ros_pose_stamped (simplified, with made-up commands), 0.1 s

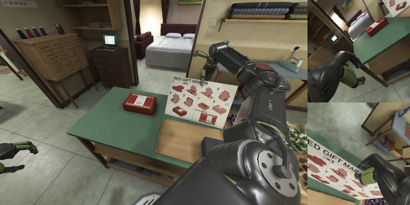R 402 -674 1049, -19 29 -94, 52 -78 -34, 0, tips 15 40 124, 21 53 125, 4 54 125, -13 56 121, -28 56 109. L 515 272 975, 17 -19 -97, -63 74 -25, 40, tips 15 -19 124, 24 -74 125, 6 -75 126, -10 -40 66, -22 -39 59. Base. Head -35 41. Camera 91 -50 1416, 61 -44 -66, -58 -81 0
right_pose: {position: {x: 0.4021, y: -0.6744, z: 1.0486}, orientation: {x: -0.942, y: -0.286, z: 0.049, w: 0.167}}
right_gripper: {position: 0.0000}
right_thumb: {thumb_x: 0.0151, thumb_y: 0.0397, thumb_z: 0.1237}
right_index: {index_x: 0.0213, index_y: 0.0531, index_z: 0.1253}
right_middle: {middle_x: 0.0039, middle_y: 0.0544, middle_z: 0.1246}
right_ring: {ring_x: -0.0126, ring_y: 0.0562, ring_z: 0.1211}
right_little: {little_x: -0.0277, little_y: 0.0565, little_z: 0.1091}
left_pose: {position: {x: 0.5153, y: 0.2720, z: 0.9753}, orientation: {x: -0.344, y: 0.931, z: -0.117, w: 0.047}}
left_gripper: {position: 0.0404}
left_thumb: {thumb_x: 0.0151, thumb_y: -0.0189, thumb_z: 0.1241}
left_index: {index_x: 0.0235, index_y: -0.0740, index_z: 0.1252}
left_middle: {middle_x: 0.0064, middle_y: -0.0745, middle_z: 0.1256}
left_ring: {ring_x: -0.0098, ring_y: -0.0400, ring_z: 0.0658}
left_little: {little_x: -0.0217, little_y: -0.0387, little_z: 0.0594}
base: {forward: 0.0000, left: 0.0000, turn_left: 0.000}
head: {pan: -0.619, tilt: 0.721}

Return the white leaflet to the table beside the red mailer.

right_pose: {position: {x: 0.4014, y: -0.6730, z: 1.0499}, orientation: {x: -0.942, y: -0.286, z: 0.048, w: 0.167}}
right_thumb: {thumb_x: 0.0169, thumb_y: 0.0579, thumb_z: 0.1163}
right_index: {index_x: 0.0201, index_y: 0.0417, index_z: 0.1205}
right_middle: {middle_x: 0.0039, middle_y: 0.0501, middle_z: 0.1222}
right_ring: {ring_x: -0.0126, ring_y: 0.0549, ring_z: 0.1209}
right_little: {little_x: -0.0274, little_y: 0.0553, little_z: 0.1087}
left_pose: {position: {x: 0.5152, y: 0.2721, z: 0.9753}, orientation: {x: -0.344, y: 0.931, z: -0.117, w: 0.046}}
left_gripper: {position: 0.0406}
left_thumb: {thumb_x: 0.0152, thumb_y: -0.0188, thumb_z: 0.1237}
left_index: {index_x: 0.0235, index_y: -0.0741, index_z: 0.1252}
left_middle: {middle_x: 0.0059, middle_y: -0.0745, middle_z: 0.1259}
left_ring: {ring_x: -0.0098, ring_y: -0.0406, ring_z: 0.0650}
left_little: {little_x: -0.0214, little_y: -0.0388, little_z: 0.0589}
base: {forward: 0.0000, left: 0.0003, turn_left: 0.000}
